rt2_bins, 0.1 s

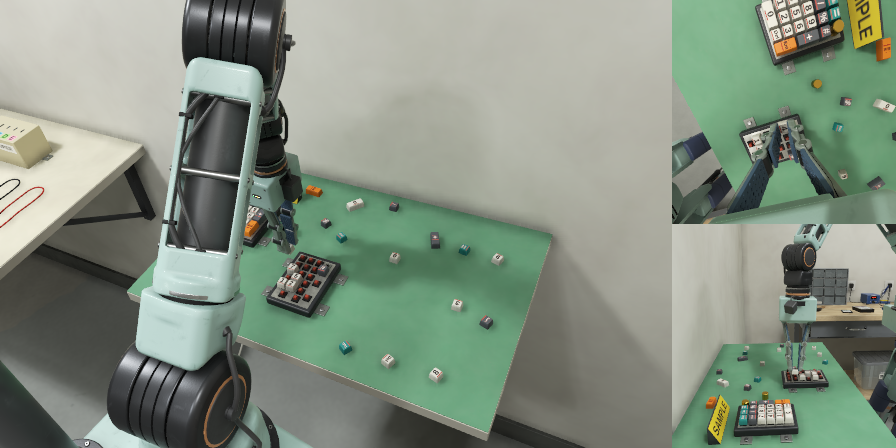R 446 236 81, 2 1 -100, 100 7 2, 14. Base. Camera -105 -338 847, 57 46 -69, 55 -83 -10

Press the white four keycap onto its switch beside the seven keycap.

0 120 123 126 128 128 131 232 128 128 128
